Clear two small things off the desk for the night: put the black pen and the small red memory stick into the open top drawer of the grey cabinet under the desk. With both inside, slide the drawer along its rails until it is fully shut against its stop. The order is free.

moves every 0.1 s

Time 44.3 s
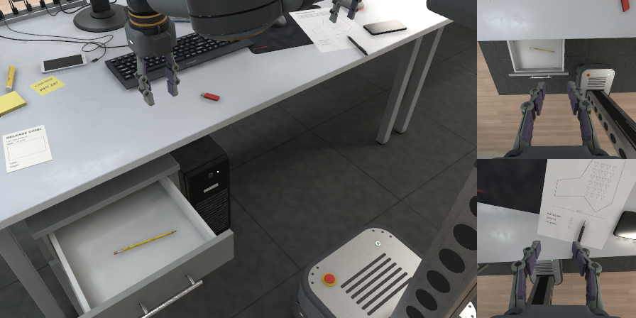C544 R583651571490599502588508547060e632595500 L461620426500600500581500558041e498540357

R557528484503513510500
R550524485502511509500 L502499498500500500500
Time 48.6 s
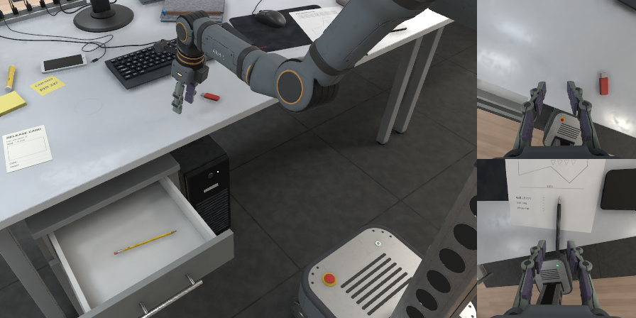C544 R604661565479597508593518532040e658604490 L464664475480597513551499586040e529603407

L544496562500503501500
L539493553500504501500
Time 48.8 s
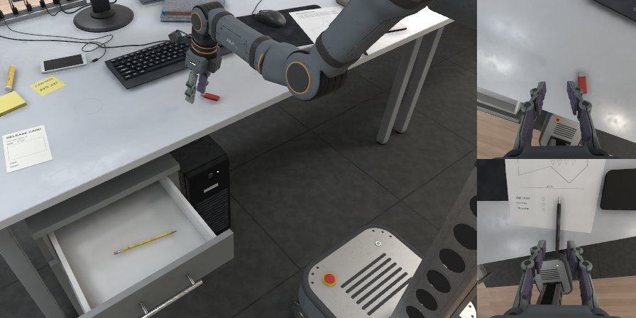C544 R604661565478597508593518532040e658604490 L473664489479597513553500585040e534603416

L533492542
L525493531500503500500
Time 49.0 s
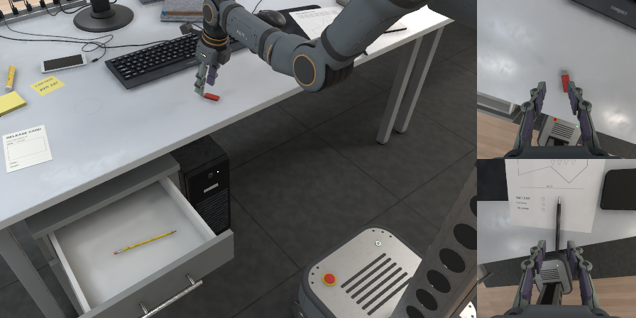C544 R604661565478597508593518532040e658604490 L478662496479597513555500584040e538602422

L516494520
L509497510
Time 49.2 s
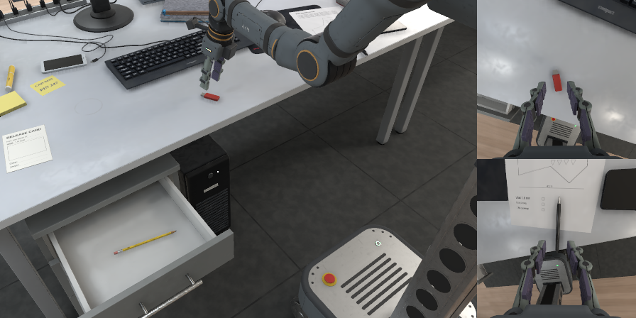C544 R604661565478597508593518532040e658604490 L481662499480597513556500583040e540602425

hold
hold
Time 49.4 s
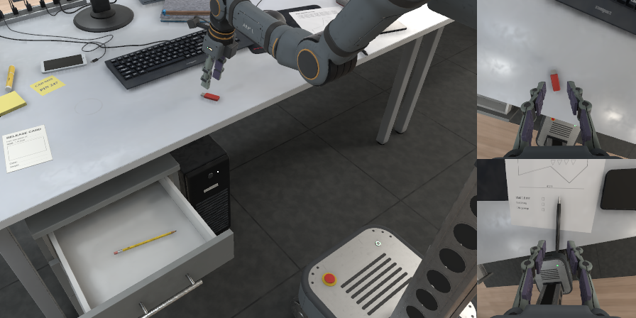C544 R604661565478597508593518532040e658604490 L481662500480597513556500583040e540601426

hold
R500499499
hold
L500498499
L500498498
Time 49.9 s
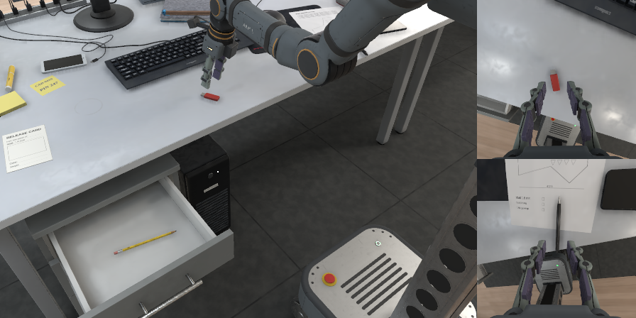C544 R604661565478597508593518532040e658604490 L481661500480597514556500583040e540601426

hold
hold
hold
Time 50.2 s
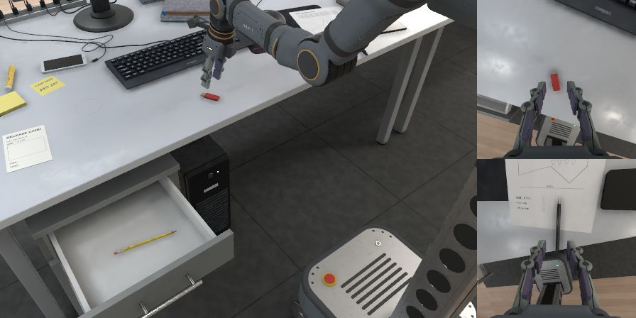C544 R604661565478597508593518532040e658604490 L481661500480597514556500583040e540601425

hold
L501498499
R500498499
Re500504502 Le500504501
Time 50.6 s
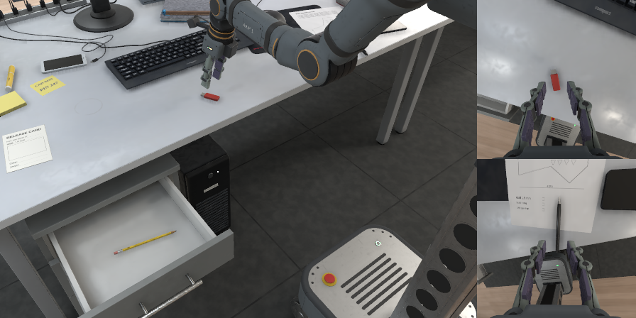C544 R604661565478597508593518532040e658604490 L481661500480597514556500583040e540602425

Re500508502 Le499508501
Re501511503 L500499499e499511501
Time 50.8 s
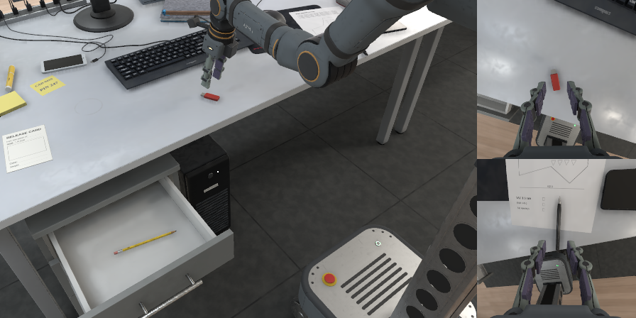C544 R603661565478597508593518532040e658605490 L481661500480597514556500583040e540603425

Re501512503 Le499513501
Re502513503 Le499514502
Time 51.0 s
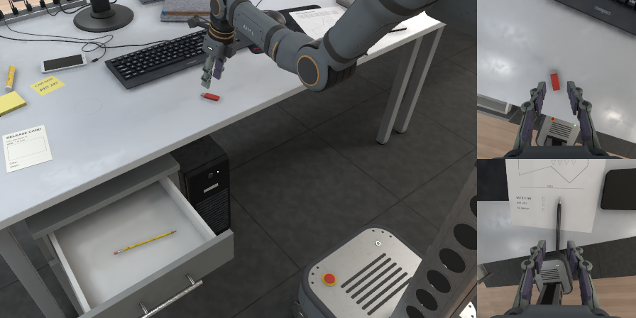C544 R603661565478597508593518532040e659607491 L481661500480597514556500583040e540605425

Re502515504 Le499516502
R501498499e502517505 Le499518502
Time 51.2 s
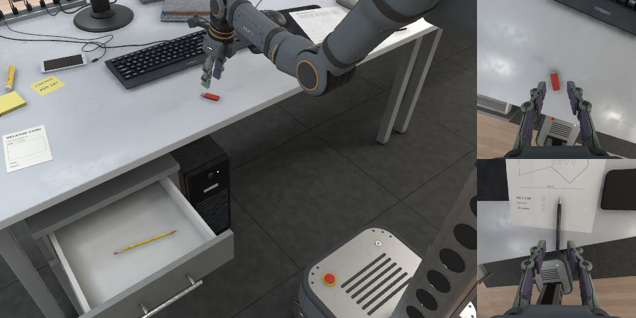C544 R603661565478597508593518532040e659609491 L481661500480597514556500583040e540608425

Re502519506 Le498520503
Re502520506 L500498499e498522503
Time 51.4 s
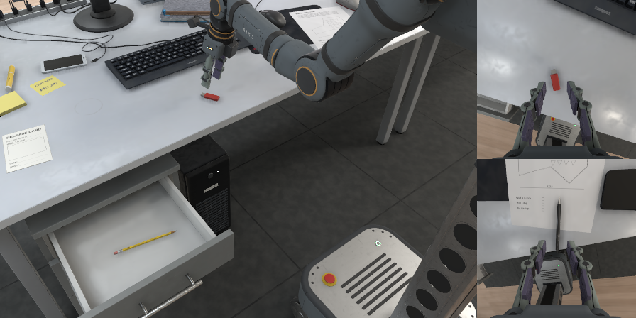C544 R604661565478597508593518532040e660612492 L481661500480597514556500583040e540611425

Re502522507 Le498523504
Re501522508 Le497524504
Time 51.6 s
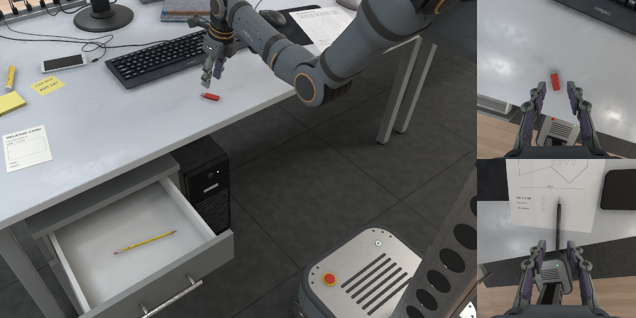C544 R604661565478597508593518532040e661616493 L481661500480597514556500583040e540615426

Re501523508 Le497524505
Re501523509 Le497524505
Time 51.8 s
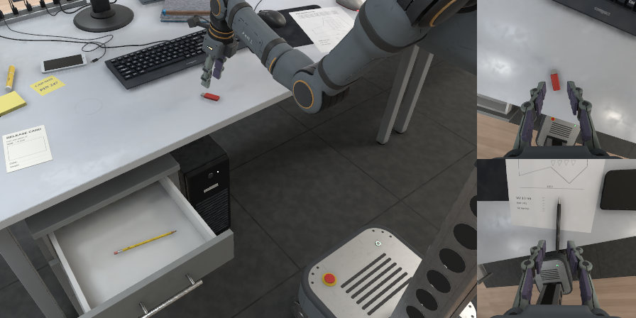C544 R604661565478597508593518532040e661620494 L481661500480597514556500583040e540619426

Re500523509 Le496524506
Re500522510 Le496523506
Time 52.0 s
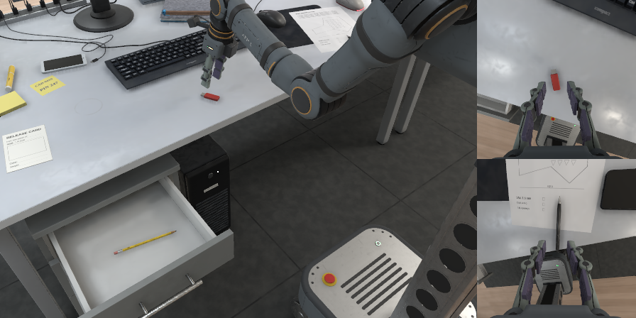C544 R604661565478597508593518532040e662624495 L481661499480597514556500583040e539623427

Re499522510 Le496522507
Re499521510 Le495522507
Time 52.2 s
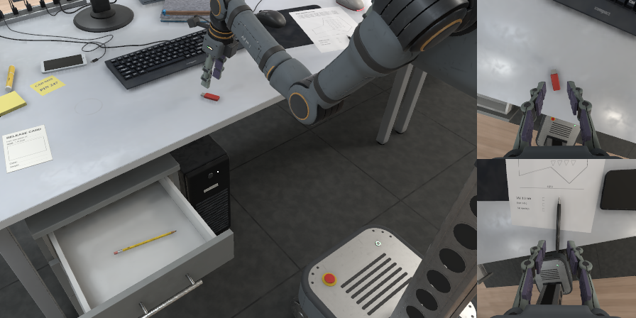C544 R604661565478597508593518532040e662627497 L481661499480597514556500583040e539627428

Re498521510 Le495522507
Re498521510 Le495521508
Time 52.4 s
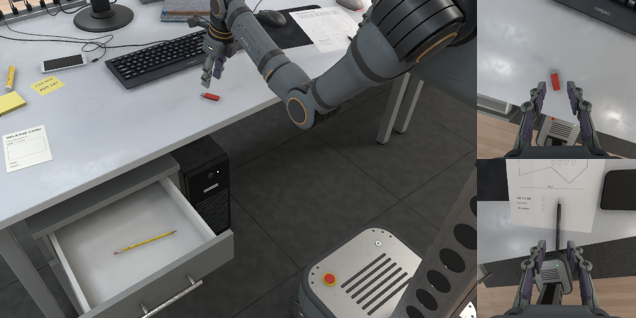C544 R604661565478597508593518532040e662631498 L481661499480597514556500583040e538631428

Re498521510 Le495521508
Re497521511 L500500499e495520508
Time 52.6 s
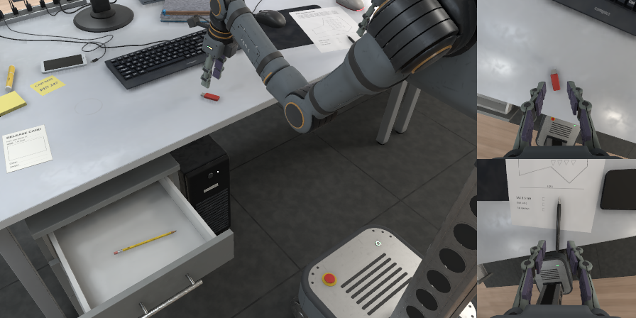C544 R604661565478597508593518532040e662634500 L481661499480597514556500583040e537635430

Re496520511 Le494520508
Re496520511 Le494519509
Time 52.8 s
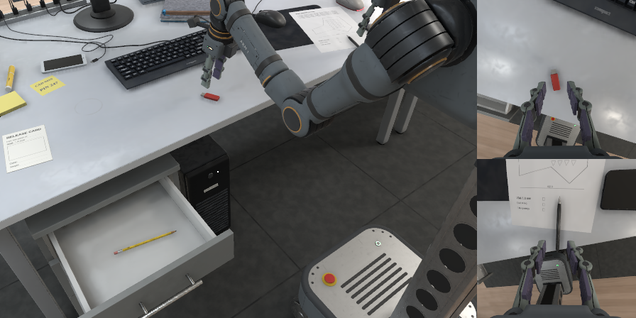C544 R604661565478597508593518532040e662638501 L481661499480597514556500583040e536638431

Re496519510 Le494518509
R500500499e495517509 Le495516508
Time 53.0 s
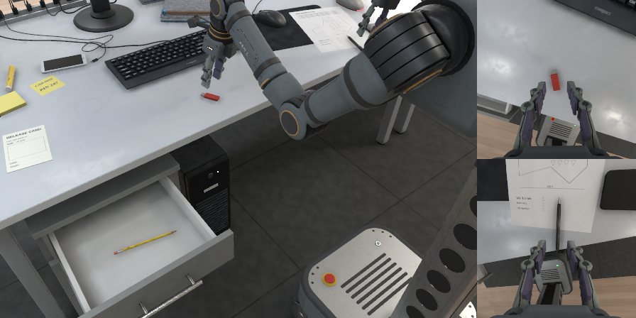C544 R604661565478597508593518532040e662641503 L481661499480597514556500583040e536642432

Re495514508 Le495513507
Re496512507 Le496511506
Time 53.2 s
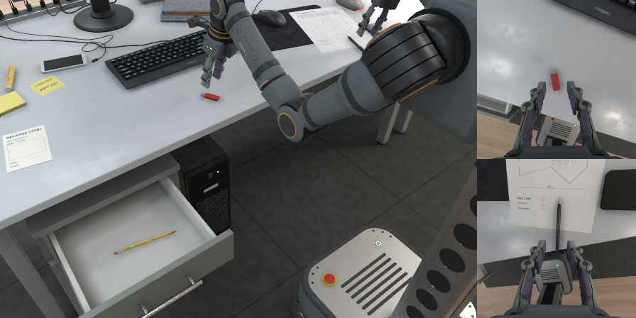C544 R604661565478597508593518532040e661643504 L481661499480597514556500583040e535644433

Re496510506 Le497509505
L500500499
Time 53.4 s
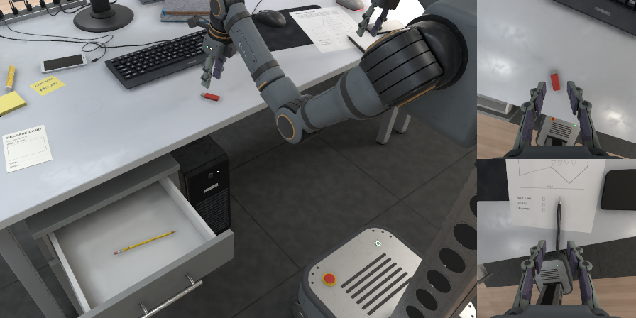C544 R603661565478597508593518532040e661645506 L481661499480597514556500583040e534646434

Re497506503 Le498505503
hold
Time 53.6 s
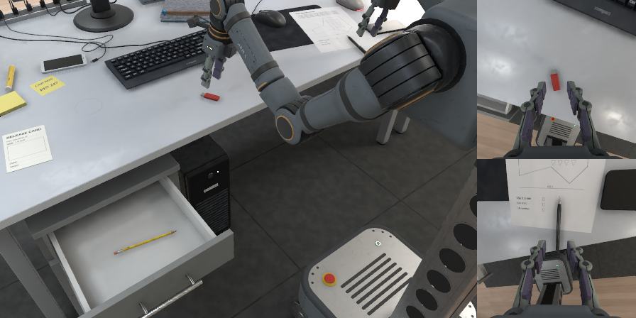C544 R603661565478597508593518532040e661646506 L481661500480597514556500583040e534647434

hold
hold
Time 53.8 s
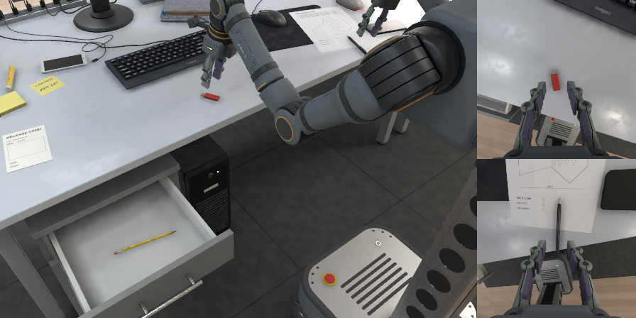C544 R603661565478597508593518532040e661647506 L481661500480597514556500583040e534647434

hold
R499505498500501499479 L500502499499498499488
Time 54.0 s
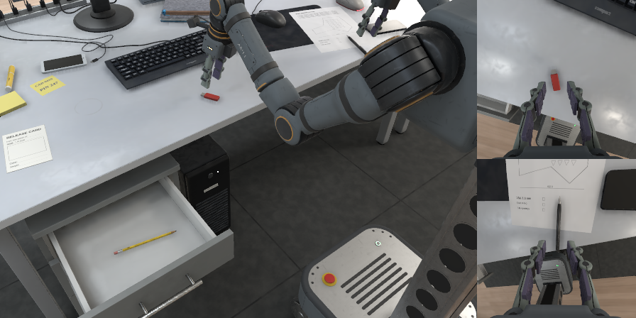C544 R603661565478597508593518532040e661647506 L481661500480597514556500583040e534647435

R498511498 L500506499499496498500
R497519497501501498500 L499513499498492496500
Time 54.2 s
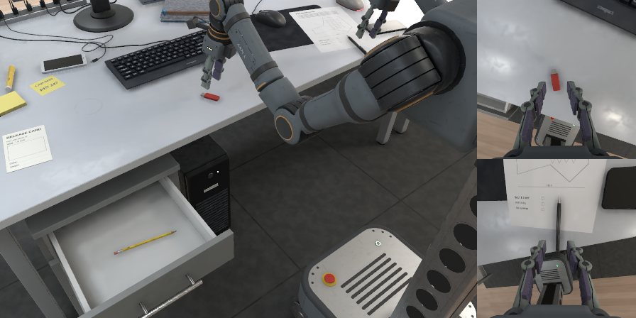C544 R603663565479597508593517532037e660647506 L481662500481597512553500585038e534647435

R497524497501501497500 L499519498497489495500
R498525497 L499523498497489495500
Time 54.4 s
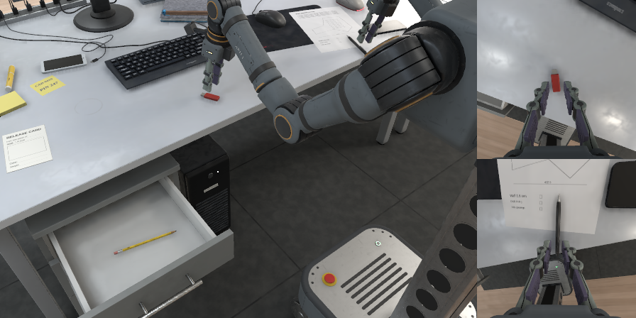C544 R603667565481598509594515531019e659649504 L481666499483598509548500588028e533646435

R498522498501501498500 L499525498497491495500
R499517499 L500523498
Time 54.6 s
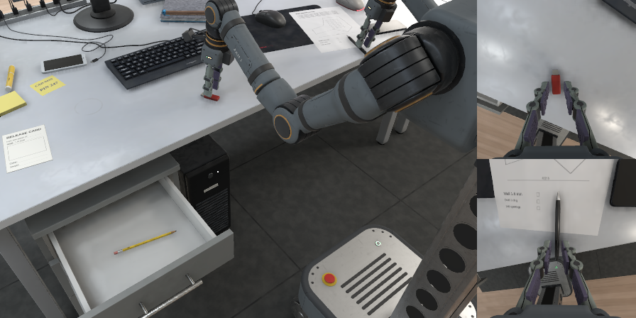C544 R602670564482598509594515531019e658651502 L481669499485599507544500590028e533646435

R500513499 L500519499499497498500
R500508499
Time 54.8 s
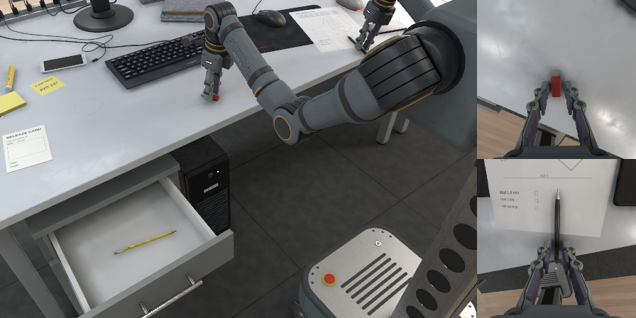C544 R602673564482598510594514531019e658651501 L481673499486599506542501591028e533647434

L500505499
hold
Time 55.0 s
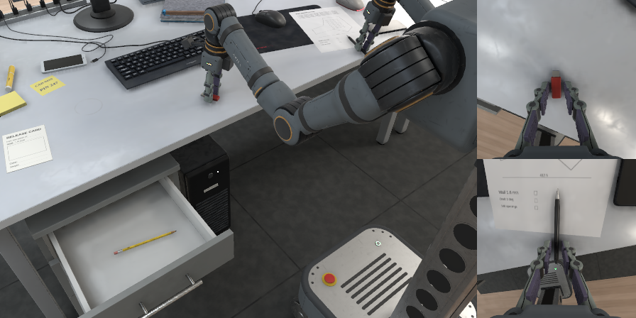C544 R602673564482598510594514531019e658652500 L481674499486599506542500591028e533647434

R500502499500500500481 L500500499500500500472
hold
hold
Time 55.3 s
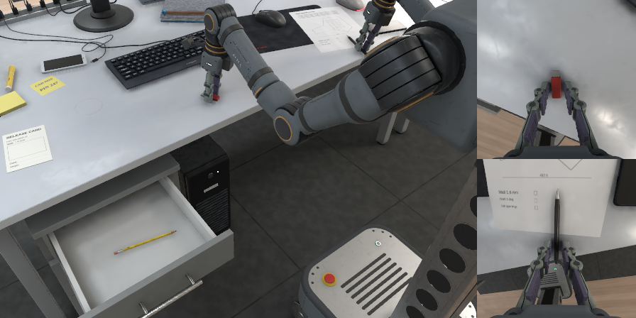C544 R602673564482598510594514531019e657652500 L481674499486599506542500591028e533647434

hold
hold
